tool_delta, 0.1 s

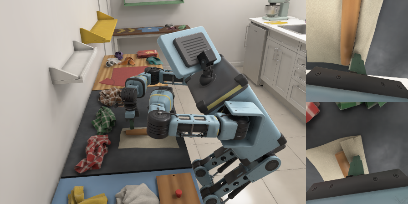R -149 774 1178, -1 100 1, 4 0 100, 0. L 41 773 1173, 0 100 1, 4 -1 100, 0. Base. Camera 1600, -2 46 89, 100 4 0

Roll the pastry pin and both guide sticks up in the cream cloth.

R500502501 L500502501500500500502 B500500500
